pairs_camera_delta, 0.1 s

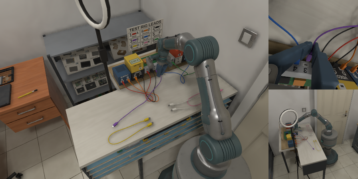R 177 -107 1210, -3 68 73, -88 33 -35, 5. Base. Camera 873, -6 -68 -73

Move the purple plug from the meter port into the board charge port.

position x=-4 y=-6 z=+5 rotation rx=-0.5 ry=-0.2 rz=+0.2 grip=-5
